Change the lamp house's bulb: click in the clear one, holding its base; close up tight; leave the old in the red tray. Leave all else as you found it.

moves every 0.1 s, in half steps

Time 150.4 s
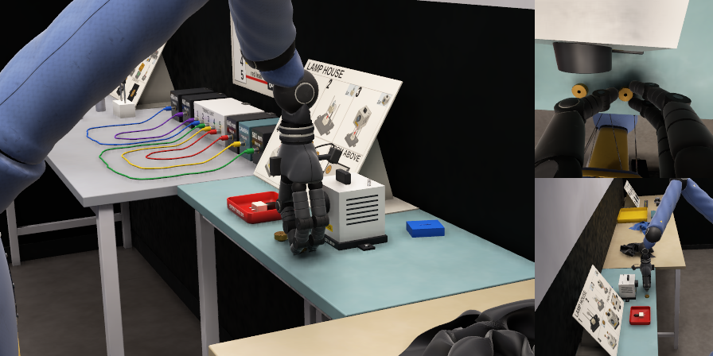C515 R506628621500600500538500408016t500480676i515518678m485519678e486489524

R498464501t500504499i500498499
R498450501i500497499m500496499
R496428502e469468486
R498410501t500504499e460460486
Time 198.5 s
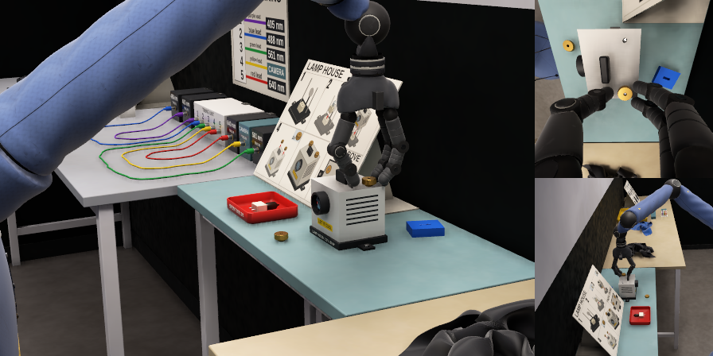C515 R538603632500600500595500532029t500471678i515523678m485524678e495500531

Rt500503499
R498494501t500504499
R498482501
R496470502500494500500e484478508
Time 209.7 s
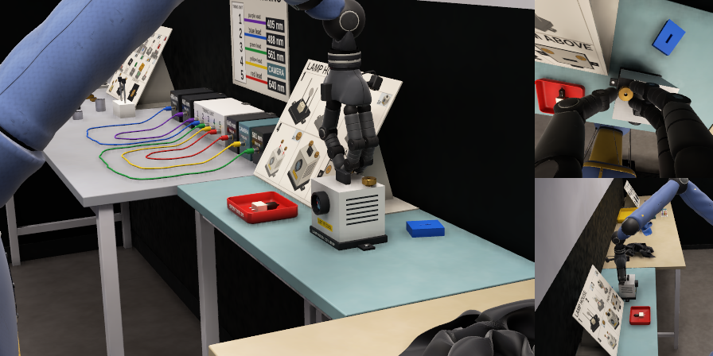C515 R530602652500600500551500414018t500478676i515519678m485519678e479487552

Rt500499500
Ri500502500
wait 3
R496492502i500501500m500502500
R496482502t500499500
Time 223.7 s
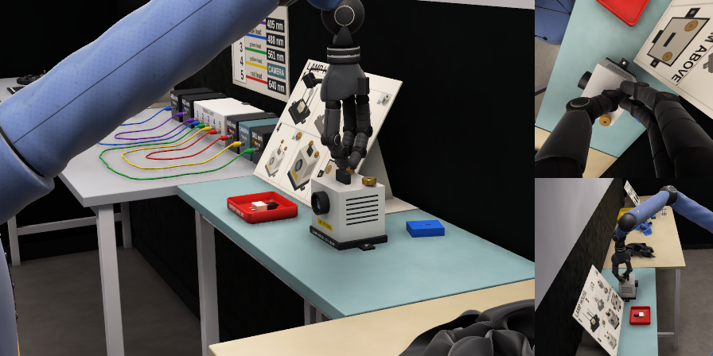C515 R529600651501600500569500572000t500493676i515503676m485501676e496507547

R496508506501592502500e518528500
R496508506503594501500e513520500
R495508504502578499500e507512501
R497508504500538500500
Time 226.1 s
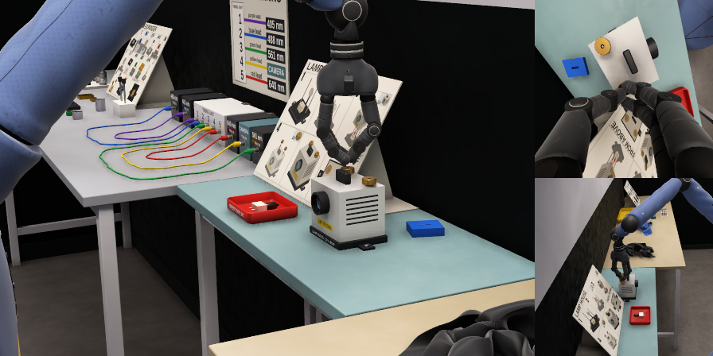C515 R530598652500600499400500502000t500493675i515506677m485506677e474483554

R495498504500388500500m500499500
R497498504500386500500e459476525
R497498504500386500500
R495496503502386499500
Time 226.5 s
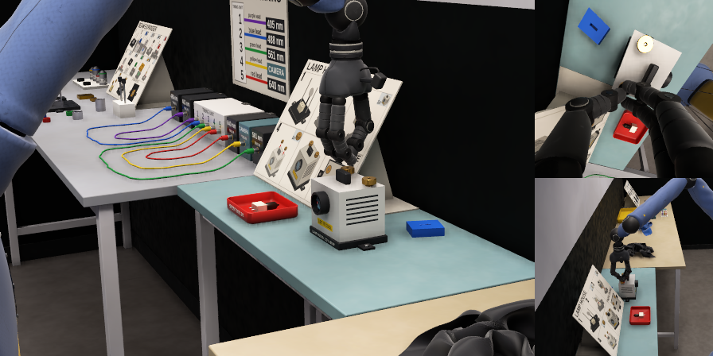C515 R530598652499600499425499434000t500493676i515506678m485505677e465477559

R495496503502386499500
R496498502499388498500
R495498503499394498500t500502500
R495496503500398500500e486494512
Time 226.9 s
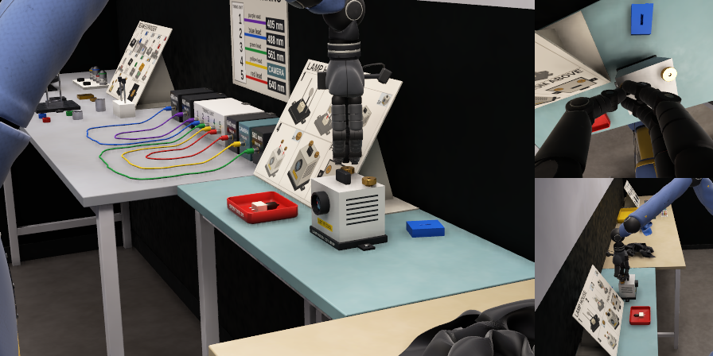C515 R530598653500600499507499400000t500493676i515506678m485505677e456472565

R496498500500404500500e504502500
R497500499500404500500t500501500m500500501e508504498
R497498499500402500500m500500501e506504499
R496496500500402500500t500500499e504504500
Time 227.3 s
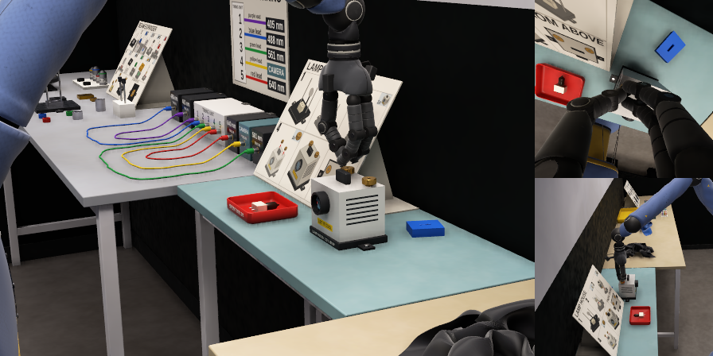C515 R530598652500600500571500430000t500493676i515506678m485506678e455472564

R496496500500404500500t500499500i500501500e504504500
R495498498500404500500t500501500i500501500m500500499e505504502
R496498497499404498500i500499500m500499499e507504501
R497498499499404498500i500499500e507504501
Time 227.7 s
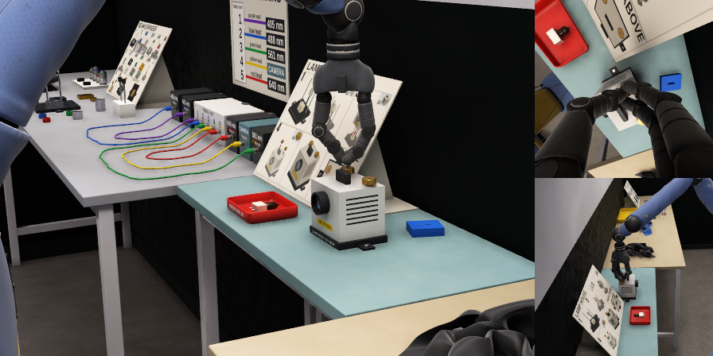C515 R529598652500600500600500494000t500493676i515507678m485506678e455472564

R497502499498422501500m500499500e509508505
R498514501498458501500m500499500
R496518502t500500499m500499500
R496510502t500500499i500500499m500500499
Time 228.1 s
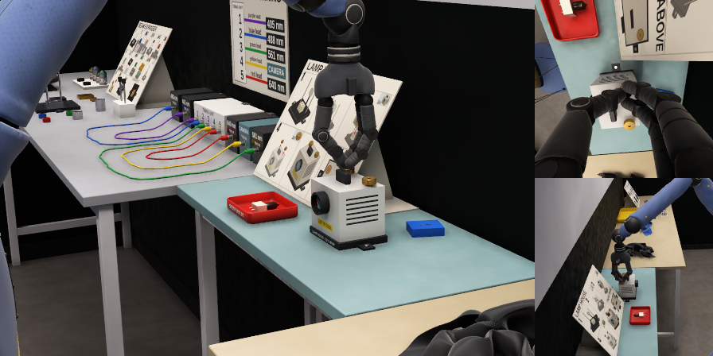C515 R529599652500600500598500521000t500493676i515506678m485505677e456472564

R496510502500522500500t500509496i500495498m500494498
R496510502500568500500t500514494i500490496m500490496
R497510504500602500500t500519491i500486494m500485494
R497508504501616502500
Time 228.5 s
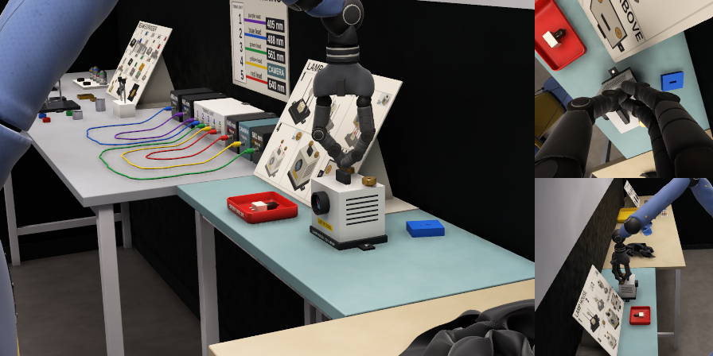C515 R529600652500600500595500470000t500494676i515504676m485504677e460474562

R499508503503618501500
R499508503500618500500i500489495
R498508501500616500500
R498508501500616500500
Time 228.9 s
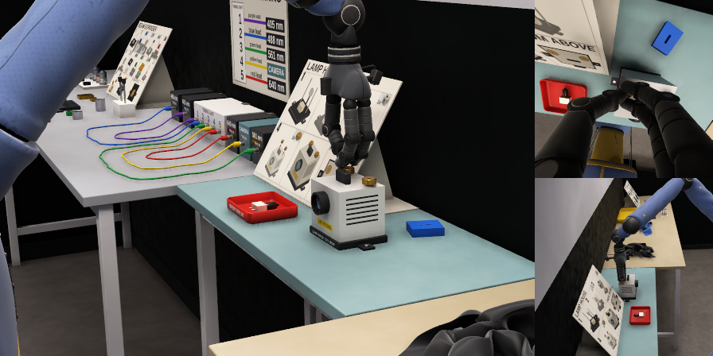C515 R530600653500600501540500408000t500494676i515504676m485503676e471480556

R498508501500614500500
R497508499500610500500
R497508499500612500500
R497508499499610503500
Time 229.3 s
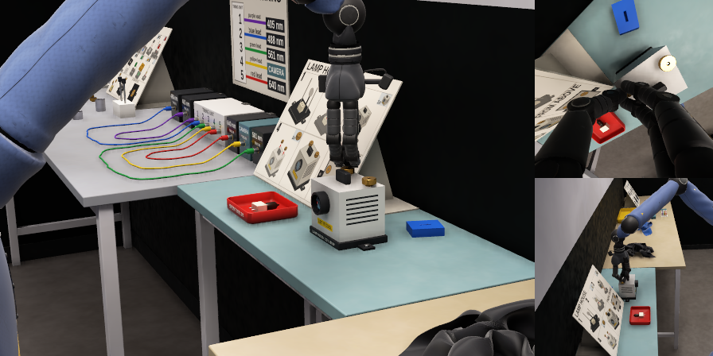C515 R530600653500600501461501408000t500494676i515503676m485503676e480488552

R497508499499610503500e540542496
R498508496498610501500e536538496
R496508495498608501500e536540496
R496508495498606501500e534540497
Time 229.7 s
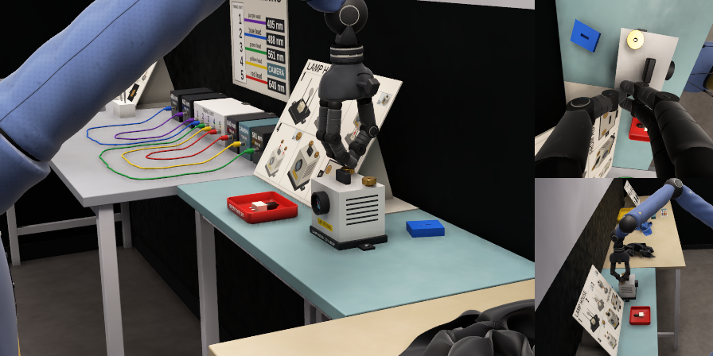C515 R531600652500600501407501463000t500493676i515503676m485502676e487495549

R494508496499606503500e532540498
R494508496499604503500e530540498
R492508497499602503500e529540499
R490508498499602503500e529538499
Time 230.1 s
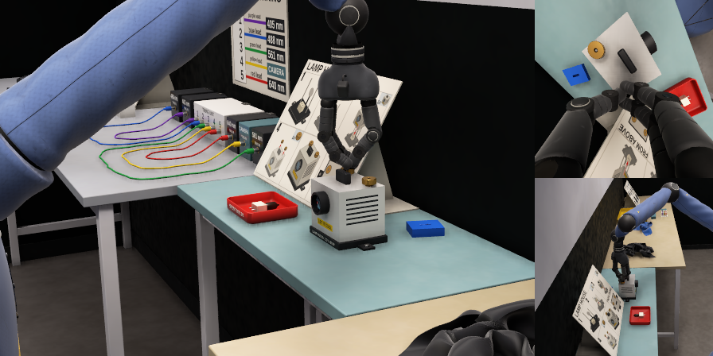C515 R531600651500600501407500536000t500493676i515503676m485502676e493501548

R490508498499600503500e521528501
R491508500501596502500e516522501
R489508501501590502500e516524501
R490508503501588502500
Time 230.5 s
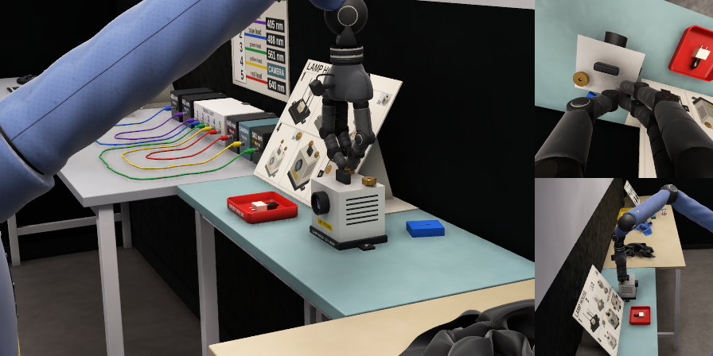C515 R531600651501600500451500587000t500493676i515503676m485502676e495505546

R490508503501588502500
R491508504501588502500e509516505
R491508504501588502500e501504506
R491508504501588502500e508514503
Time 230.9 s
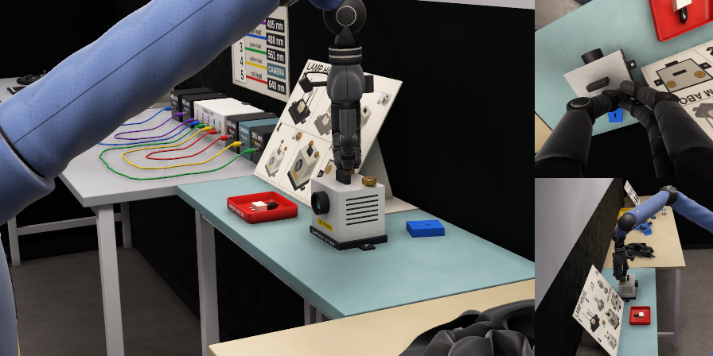C515 R530600650501600500505500600000t500493676i515503676m485502676e496507546

R492508506501588502500e509512500
R494508505503588501500e504504500
R495508507502588499500e507510501
R495508507502590499500e514524502
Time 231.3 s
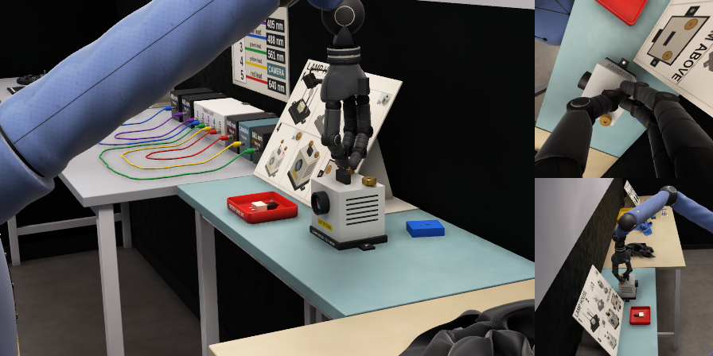C515 R529600651501600500570500572000t500493676i515503676m485501676e497507547

R495508507501594502500e516526501
R496508506503596501500e512518501
R496508506502572499500e507512501
R495508504500534500500
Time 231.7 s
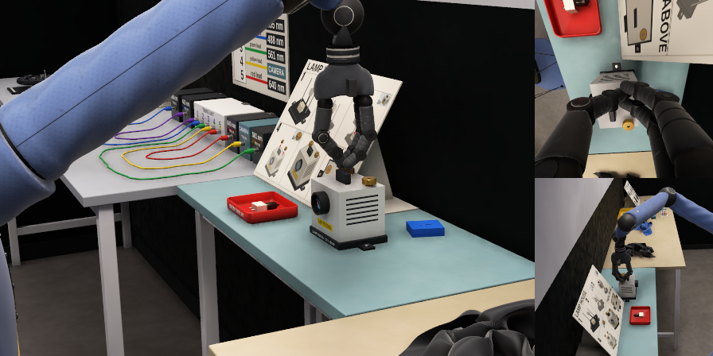C515 R529600651500600500597500523000t500494676i515503676m485502676e498509547

R497508504
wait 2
R497500504
R497488504e491488500
R497484504502476499500e485476501
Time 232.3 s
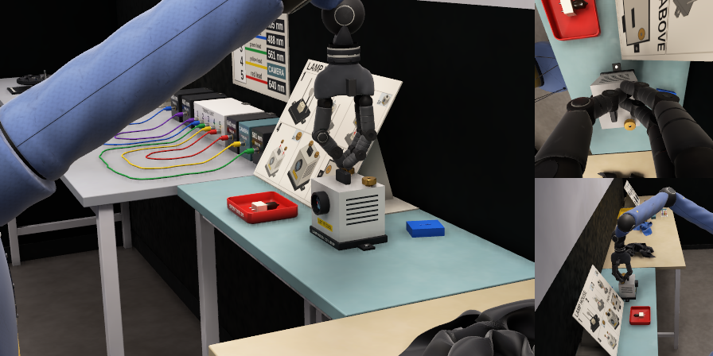C515 R529600652499600500598501522000t500494676i515503676m485502677e497508547

R498486501502436499500e484474499
R499494498500408500500t500499500i500503501m500503501e485478501
R499496498499400498500
R499498498499400498500t500501499i500501500m500501500e482478504
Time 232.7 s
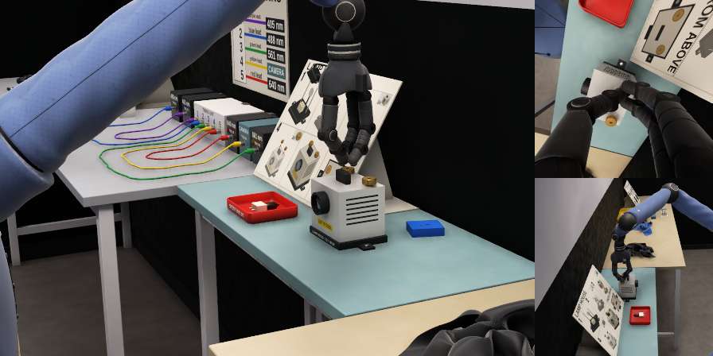C515 R529598651500600500569500572000t500493676i515505677m485504678e493502547

R500498500500400500500t500507497i500495498m500496498
R500496500500400500500t500509496i500494498m500494497e479474508
R500498500500400500500i500494498
R498496501499398498500t500503498i500498499m500498499
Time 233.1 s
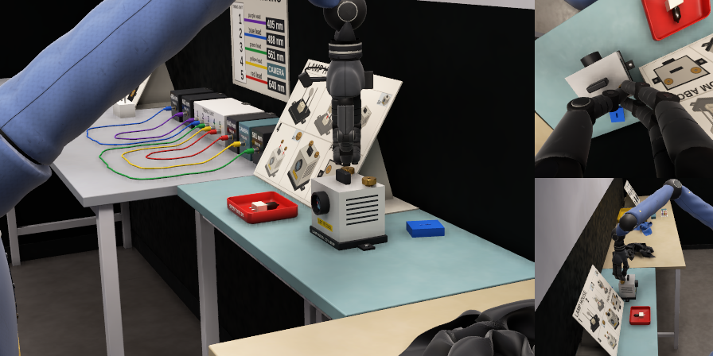C515 R530598651500600500511500599000t500494676i515505677m485504677e488496548

R499498503499394498500t500499499i500501500m500501500e472472516
R499496503499396498500t500498500i500502501m500502501
R499498503500396500500t500500499e469472518
R499498503500394500500t500501500i500501500m500501500
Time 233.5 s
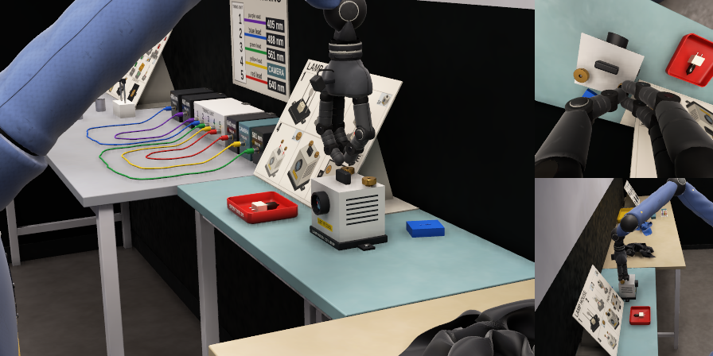C515 R530598651500600500431500572000t500493676i515506678m485505677e481489551

R499498503499390498500i500499500
R499498503499392498500
R497496504500392500500e462472523
R497498504500390500500
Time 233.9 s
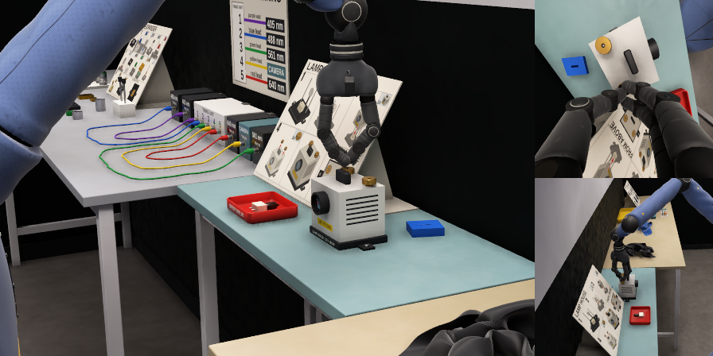C515 R530598652499600500400499499000t500493676i515506678m485506677e473482555

R497496504499388498500
R497498504499388498500
R495496503500386500500e460476527
R495496503500386500500
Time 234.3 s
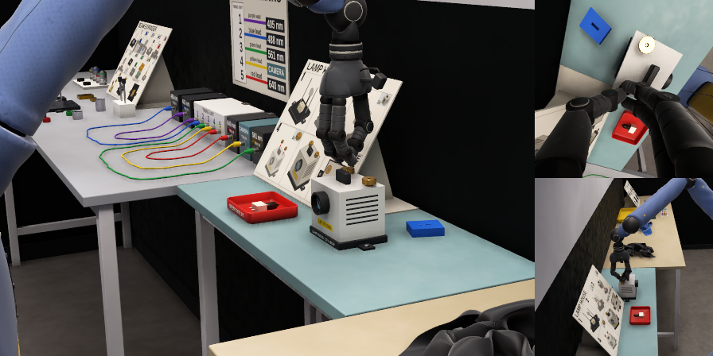C515 R530598652500600499434499424000t500493676i515506678m485506677e463476560

R495496503500390500500
R495498503500392500500
R496498500502396499500t500502500m500499500e482492513
R496498500502400499500e497500504
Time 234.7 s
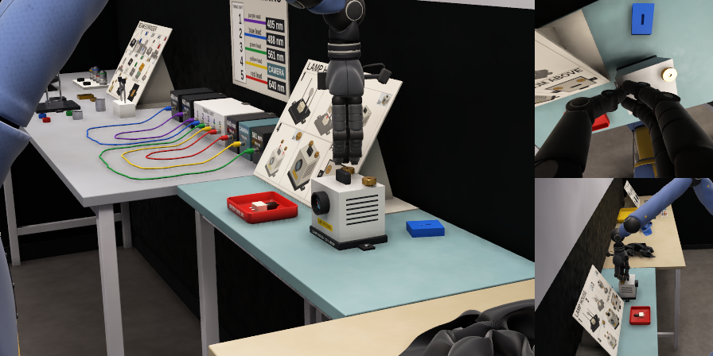C515 R530598653500600499509499400000t500493676i515506678m485506677e455472565

R497498499500404500500t500501500e506504499
R496498500500404500500i500500499m500500501e507504501
R496498500500404500500t500499500i500501500e504504500
R496498500499404498500t500500499e505504502
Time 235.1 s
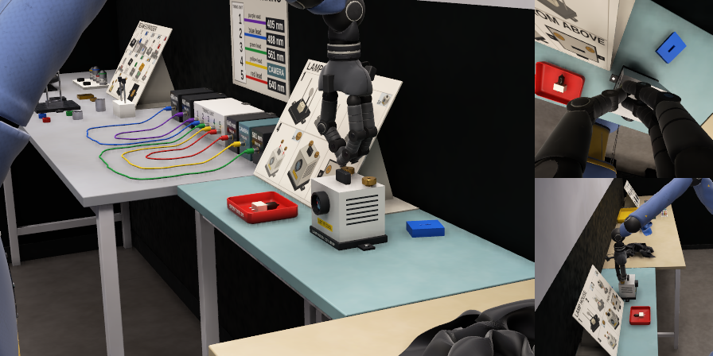C515 R529598652500600500572500431000t500493676i515506678m485506678e455472564

R496496500499402498500t500501500i500499500e505504502
R496496500498402501500t500501500i500499500m500500499e507504501
R497498499498404501500e507506501
R497500499500412500500e507506501
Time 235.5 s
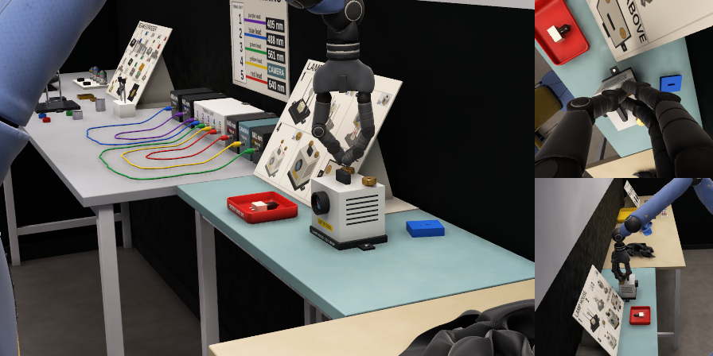C515 R529598652500600500600500497000t500493676i515506678m485506678e455472564

R497510499500446500500
R497518499499480498500
R496514502
R496510502500508500500t500506498i500497499m500495499
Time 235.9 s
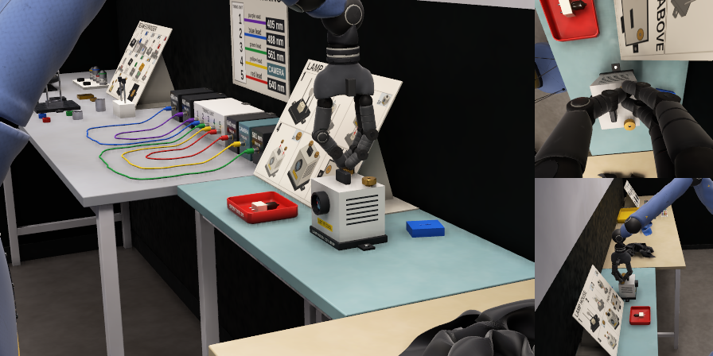C515 R529600651501600500598499521000t500493676i515506677m485506677e455472564

R497510504501548502500t500513494i500491496m500489496
R497510504501590502500t500519490i500487494m500484494
R497510504501612502500
R499508503500618500500
